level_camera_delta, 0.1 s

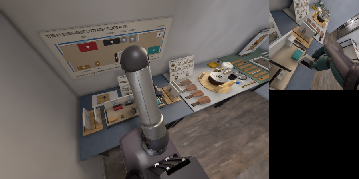R 196 691 468, 1 100 -5, 93 1 37, 6, tips 16 33 126, 22 55 126, 5 54 124, -10 40 66, -21 39 60. Base. Camera 944, 0 78 62, 100 0 0

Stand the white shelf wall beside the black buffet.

R420493478497500500494t499520493i499492497m500488493l500500500 B500500500
